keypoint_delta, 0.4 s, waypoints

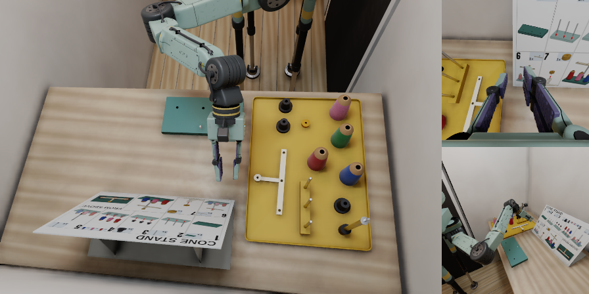R -66 758 226, -5 70 -71, -100 0 7, 28. Base. Camera 938, -10 93 36, 99 11 0

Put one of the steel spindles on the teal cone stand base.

R500499501 B449461578
